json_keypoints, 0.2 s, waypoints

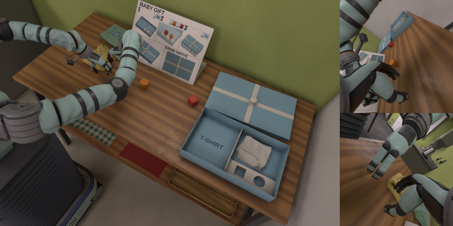R 604 -145 101, 4 2 -100, -12 99 1, 44, tips 13 11 104, 18 68 105, 3 67 105. L 516 -126 103, 6 0 -100, -40 92 -3, 44, tips 13 -11 104, 18 -67 105, 3 -68 105. Base. Camera -67 -749 994, 51 22 -83, 48 -88 7
{"right": {"points": [599.3, -147.4, 220.8, 608.2, -176.9, 100.5, 600.7, -113.6, 101.3], "thumb": [12.7, 11.0, 104.0], "index": [17.8, 67.7, 105.2], "middle": [3.5, 67.1, 104.8]}, "left": {"points": [508.4, -125.5, 222.8, 502.8, -96.6, 102.2, 528.2, -155.0, 103.9], "thumb": [12.6, -11.0, 104.2], "index": [18.2, -67.0, 105.2], "middle": [3.4, -67.5, 105.1]}, "base": [0.0, 0.0, 0.000]}

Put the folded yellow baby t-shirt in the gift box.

{"right": {"points": [602.3, -143.0, 222.0, 605.8, -172.1, 101.3, 605.4, -107.9, 102.9], "thumb": [12.8, 10.7, 104.0], "index": [17.8, 67.9, 105.2], "middle": [3.5, 67.0, 104.8]}, "left": {"points": [510.1, -99.1, 223.2, 503.8, -70.1, 102.6, 529.7, -128.6, 104.2], "thumb": [12.7, -10.7, 104.2], "index": [18.2, -67.2, 105.2], "middle": [3.4, -67.6, 105.1]}, "base": [0.2, -0.1, 0.000]}
